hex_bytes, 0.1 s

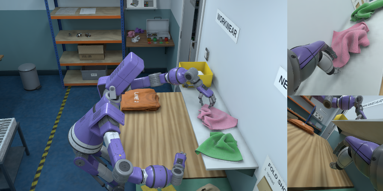R 224 1199 1056, 17 82 55, 24 -57 78, 34, tips 15 23 124, 21 71 125, 4 71 125, -13 71 122. L 406 949 1304, 13 99 -2, -82 12 56, 36, tips 15 -21 124, 21 -72 125, 4 -73 125, -12 -73 121. Base. Camera 2141, 0 56 83, 100 -1 0

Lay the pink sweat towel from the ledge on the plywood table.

800800800800800800A548008008008008008008008008008008008008047FF80C800800800A06800800800800800800800800800800800800800800800
